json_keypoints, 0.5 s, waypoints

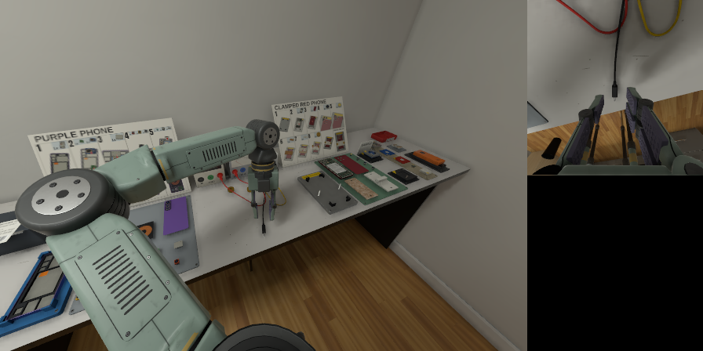R 615 3 892, -20 -2 -98, 7 -100 0, 36. Base. Camera 243 0 1320, 80 0 -61, 1 -100 0
{"arm": {"points": [639.5, 4.6, 1009.5, 612.9, 30.5, 892.0, 616.8, -25.5, 892.2]}, "base": [0.0, 0.0, 0.000]}

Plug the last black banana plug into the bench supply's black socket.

{"arm": {"points": [636.1, 4.5, 960.2, 610.2, 23.6, 842.7, 612.7, -18.5, 842.8]}}
